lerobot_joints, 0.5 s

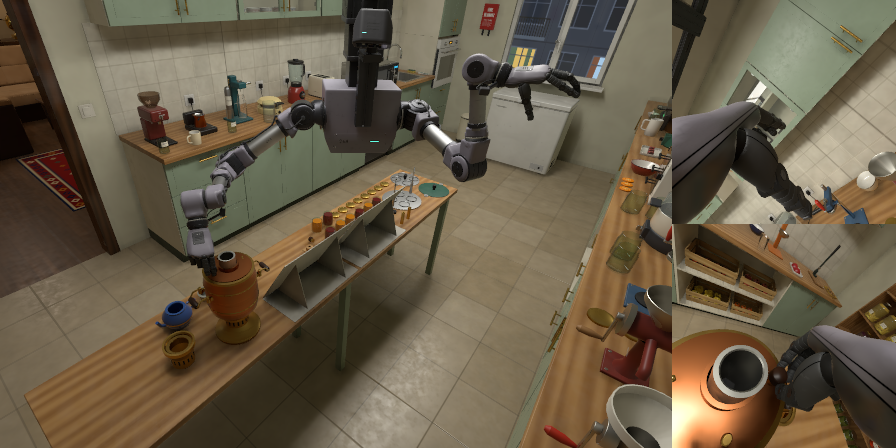R joints 6 56 95 63 -63 -11, 499 -537 329, -1 -1 -100, 97 24 -2, 12, tips 12 37 123, 22 69 125, 5 59 123, -12 41 57, -27 39 53. L joints 72 17 118 137 110 165, 511 432 867, 27 67 -69, -50 -51 -69, 96, tips 15 12 123, 26 -105 124, 5 -106 125, -16 -106 122, -40 -102 103. Torso joints 609. Base. Camera 1431 -246 1117, -83 10 -55, 10 99 4
{"right_j1.pos": 5.9, "right_j2.pos": 56.1, "right_j3.pos": 94.7, "right_j4.pos": 63.1, "right_j5.pos": -62.9, "right_j6.pos": -11.4, "right_grip.pos": 13, "right_thumb_x.pos": 11.8, "right_thumb_y.pos": 37.0, "right_thumb_z.pos": 122.7, "right_index_x.pos": 22.5, "right_index_y.pos": 69.2, "right_index_z.pos": 125.0, "right_middle_x.pos": 5.0, "right_middle_y.pos": 58.9, "right_middle_z.pos": 123.2, "right_ring_x.pos": -11.6, "right_ring_y.pos": 41.4, "right_ring_z.pos": 57.4, "right_little_x.pos": -27.4, "right_little_y.pos": 38.9, "right_little_z.pos": 53.3, "left_j1.pos": 72.5, "left_j2.pos": 17.2, "left_j3.pos": 118.3, "left_j4.pos": 136.7, "left_j5.pos": 109.7, "left_j6.pos": 164.5, "left_grip.pos": 100, "left_thumb_x.pos": 15.0, "left_thumb_y.pos": 12.0, "left_thumb_z.pos": 123.1, "left_index_x.pos": 25.9, "left_index_y.pos": -105.4, "left_index_z.pos": 124.4, "left_middle_x.pos": 5.0, "left_middle_y.pos": -106.2, "left_middle_z.pos": 125.3, "left_ring_x.pos": -16.1, "left_ring_y.pos": -106.3, "left_ring_z.pos": 121.7, "left_little_x.pos": -39.7, "left_little_y.pos": -102.0, "left_little_z.pos": 103.2, "t1.pos": 608.8, "forward.pos": 0.0, "left.pos": 0.0, "turn_left.pos": 0.0}

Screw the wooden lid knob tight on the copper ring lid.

{"right_j1.pos": 3.7, "right_j2.pos": 56.1, "right_j3.pos": 97.4, "right_j4.pos": 58.8, "right_j5.pos": -60.5, "right_j6.pos": -3.6, "right_grip.pos": 0, "right_thumb_x.pos": 18.8, "right_thumb_y.pos": 53.0, "right_thumb_z.pos": 117.7, "right_index_x.pos": 21.5, "right_index_y.pos": 55.6, "right_index_z.pos": 121.5, "right_middle_x.pos": 5.0, "right_middle_y.pos": 56.9, "right_middle_z.pos": 123.2, "right_ring_x.pos": -11.6, "right_ring_y.pos": 42.4, "right_ring_z.pos": 55.4, "right_little_x.pos": -27.4, "right_little_y.pos": 39.9, "right_little_z.pos": 51.3, "left_j1.pos": 72.5, "left_j2.pos": 17.3, "left_j3.pos": 118.2, "left_j4.pos": 136.7, "left_j5.pos": 109.6, "left_j6.pos": 164.5, "left_grip.pos": 100, "left_thumb_x.pos": 15.0, "left_thumb_y.pos": 12.0, "left_thumb_z.pos": 123.1, "left_index_x.pos": 25.9, "left_index_y.pos": -105.4, "left_index_z.pos": 124.4, "left_middle_x.pos": 5.0, "left_middle_y.pos": -106.2, "left_middle_z.pos": 125.3, "left_ring_x.pos": -16.1, "left_ring_y.pos": -106.3, "left_ring_z.pos": 121.7, "left_little_x.pos": -39.7, "left_little_y.pos": -102.0, "left_little_z.pos": 103.2, "t1.pos": 608.9, "forward.pos": -0.2, "left.pos": 0.2, "turn_left.pos": 0.0}
